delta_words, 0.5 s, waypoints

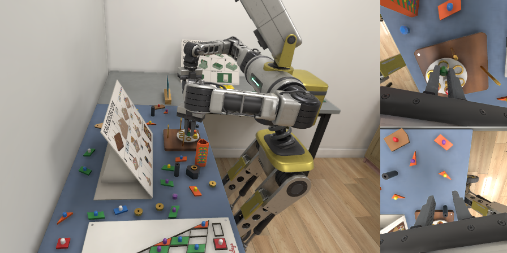R 36 524 1272, 0 100 0, 94 0 34, 35. L 49 607 1018, 0 100 0, -93 0 36, 16. Base. Camera 675, 4 49 87, 100 -9 0

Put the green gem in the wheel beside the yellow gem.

L down 19 tipaway 0 close 4 B500500500
